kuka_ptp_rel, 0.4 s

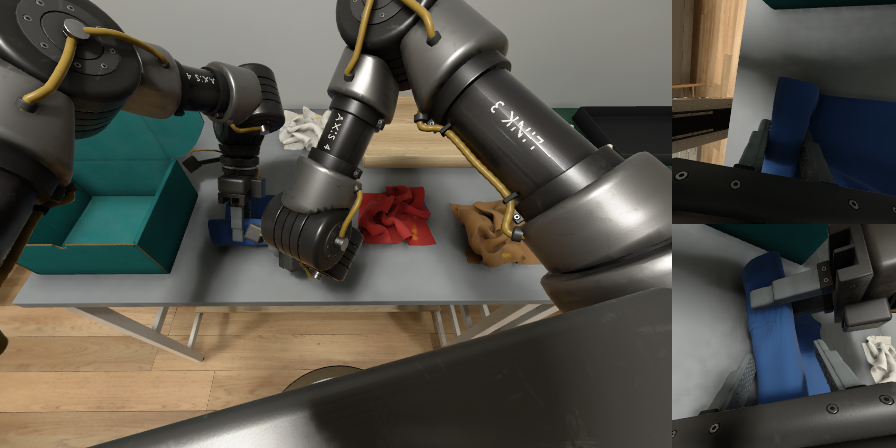R joints 106 -12 -126 131 -70 -62 147, 456 28 44, 68 41 -61, 71 -17 68, 68. L joints 105 -12 -139 68 -75 60 49, 473 94 35, -53 23 -82, 80 -18 -57, 32. Torso joints 629. Base. Head -14 55. Camera 120 -18 514, 56 -14 -82, -24 -97 0

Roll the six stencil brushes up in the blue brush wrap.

R: PTP_REL {A1 -0.22, A2 0.07, A3 -0.09, A4 -0.10, A5 0.17, A6 -0.20, A7 -0.31}
R: GRIP(65.3)
L: GRIP(30.1)
